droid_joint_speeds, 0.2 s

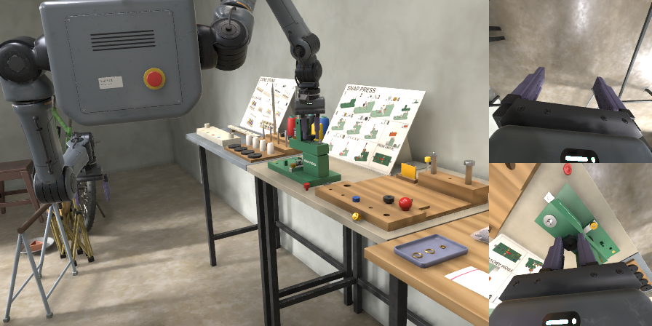R joints 140 20 129 125 20 14 154, 264 -535 951, 0 0 -100, 34 94 0, 29. L joints 6 0 -4 95 3 -101 2, 470 220 760, 0 0 -100, 0 100 0, 94. Torso joints 419. Base. Camera -1126 -71 1268, 95 -16 -26, -19 -98 -7

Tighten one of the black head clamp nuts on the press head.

[0.00, 0.00, 0.00, -0.01, -0.01, 0.01, 0.05, 0.53, 0.01, 0.00, -0.01, -0.01, 0.00, 0.00, 0.00, 0.00, 0.000, 0.000, 0.000, 0.00]
